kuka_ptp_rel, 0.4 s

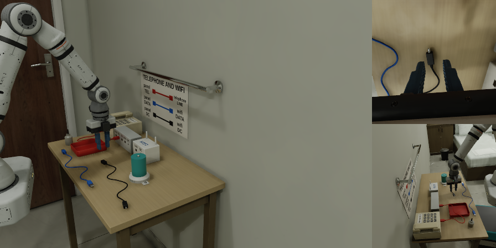R joints -23 21 124 0 35 -88, 448 166 78, 0 0 -100, 93 36 0, 28. Torso joints 373. Base. Camera 327 -1073 598, 35 88 -33, 93 -37 1

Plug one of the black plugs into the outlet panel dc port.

PTP_REL {A1 0.65, A2 -0.23, A3 1.15, A4 0.00, A5 -0.99, A6 -1.52}
